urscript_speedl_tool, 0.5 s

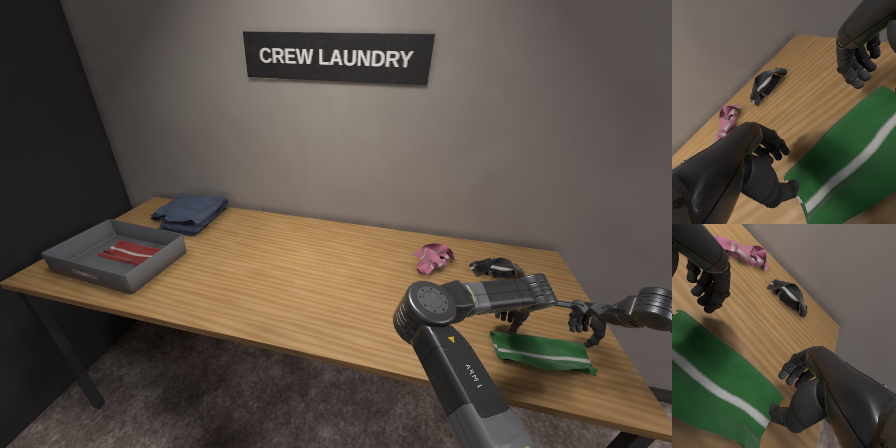R 684 667 573, 0 100 -4, 6 4 100, 37, tips 15 21 124, 21 73 125, 4 73 125, -13 74 122, -28 76 110. L 504 668 609, -1 100 -3, -33 -4 -94, 38, tips 15 -21 125, 21 -73 125, 4 -74 125, -13 -74 122, -28 -76 109. Base. Camera 733, 1 50 87, 100 -2 0

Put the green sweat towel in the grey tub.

speedl(in_tool([-0.002, 0.021, 0.066, -0.01, 0.00, -0.02]), a=5) # right
rq_move(156) # right
set_thumb([0.000, 0.000, 0.000]) # right
set_index([0.000, 0.000, 0.000]) # right
set_middle([0.000, 0.000, 0.000]) # right
set_ring([0.000, 0.000, 0.000]) # right
set_little([0.000, 0.000, 0.000]) # right
speedl(in_tool([0.001, -0.012, 0.066, 0.00, 0.00, -0.03]), a=5) # left
rq_move(156) # left
set_thumb([0.000, 0.000, 0.000]) # left
set_index([0.000, 0.000, 0.000]) # left
set_middle([0.000, 0.000, 0.000]) # left
set_ring([0.000, 0.000, 0.000]) # left
set_little([0.000, 0.000, 0.000]) # left
set_base([0.000, 0.000, 0.000])
